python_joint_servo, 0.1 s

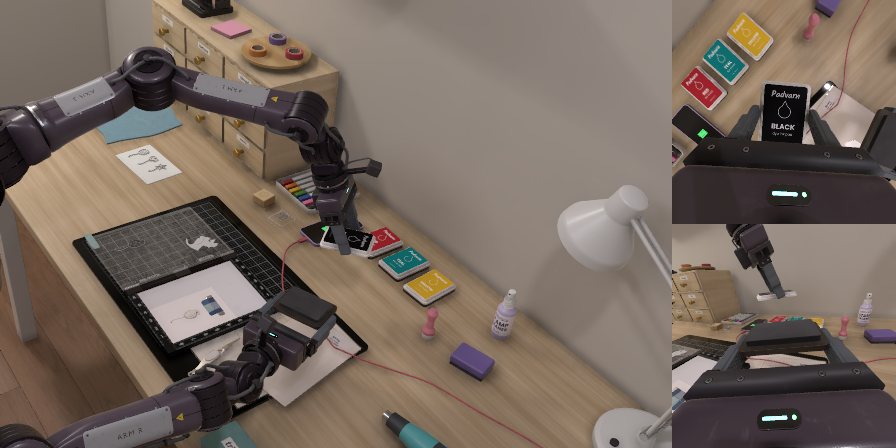R joints 43 -4 -53 55 -20 15 -152, 614 258 121, 38 93 0, 93 -38 0, 98. L joints 112 48 -124 59 -61 19 -80, 669 440 167, 36 -4 -93, -11 -99 0, 70. Torso joints 643. Camera 723 -784 1104, -5 80 -60, 99 14 9
right.servo_j([0.754, -0.069, -0.927, 0.952, -0.341, 0.259, -2.652])
right.gripper.move(0.098)
left.servo_j([1.958, 0.829, -2.159, 1.025, -1.058, 0.337, -1.405])
left.gripper.move(0.070)
torso.move(0.643)

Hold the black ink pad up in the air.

right.gripper.move(0.089)
left.servo_j([1.849, 0.800, -2.147, 0.887, -1.004, 0.325, -1.360])
left.gripper.move(0.060)
